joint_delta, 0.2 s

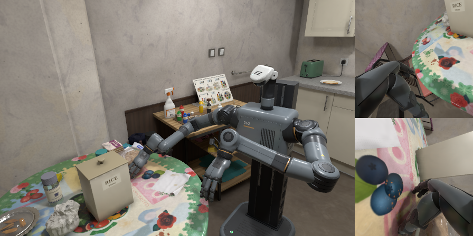R joints -11 63 4 106 34 -48 -10, 533 -563 -28, 17 -54 -82, 95 32 -1, 86, tips 22 -5 124, 28 97 125, 6 97 125, -17 98 121. L joints 71 42 -59 118 48 -97 82, 551 -6 132, 0 0 -100, -100 0 0, 96, tips 17 13 122, 29 -106 123, 6 -107 125, -18 -107 121. Torso joints 514. Base. Camera 1204 422 762, -68 -63 -37, -66 75 -5

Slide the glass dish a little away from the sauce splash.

R516512497460530521470499t494501500i500500500m500500500r500500500 L502497498496500499500500 B500500501
